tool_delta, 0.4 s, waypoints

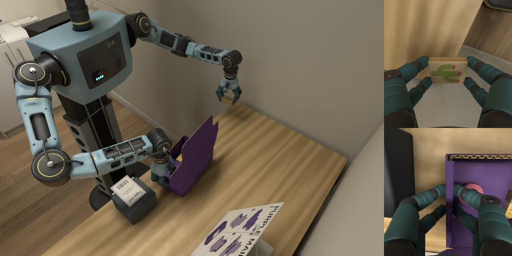R -110 807 530, 0 100 0, 54 0 84, 4, tips 18 -8 131, 19 12 131, -19 12 131, -19 -9 131. L 179 751 967, 3 100 5, -92 1 38, 49, tips 19 32 130, 19 -33 131, -19 -33 131, -19 33 131. Base. Camera 865, 0 70 71, 100 0 0

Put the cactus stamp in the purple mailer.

R497500500500500498515t500490500i500509500m500509500r500490500 L623547488500498510485t500486497i500523494m500523494r500477494 B500500500
